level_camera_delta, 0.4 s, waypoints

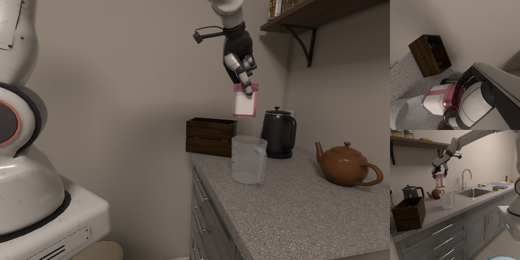R 178 -5 693, 46 89 -2, 2 1 100, 44, tips 21 21 176, 21 110 178, 9 64 89, -14 61 80, -31 59 72. Camera 310, 1 21 98, 100 -3 0

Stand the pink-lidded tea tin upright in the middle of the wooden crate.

R473505584500448502485t501523497i502476496m500500500r500500500l501500500
